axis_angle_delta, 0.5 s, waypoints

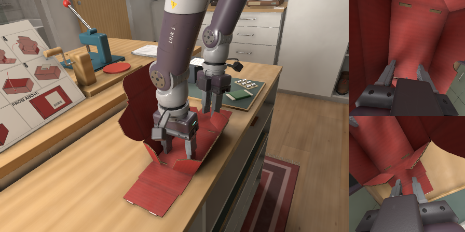R 453 -153 32, 1 14 -99, 94 -34 -4, 29. L 454 39 16, 1 -7 -100, -100 -1 -1, 59. Base. Camera 206 411 407, 48 -70 -53, -85 -52 -7

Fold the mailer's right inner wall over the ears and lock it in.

right position: 0.1 -4.0 -0.1; rotation: -0.05 0.11 -0.99 55.8; gripper: 6.0
left position: -0.3 0.0 -0.8; rotation: -0.98 -0.15 0.16 0.6; gripper: 6.0
base: 0.0 0.0 0.0
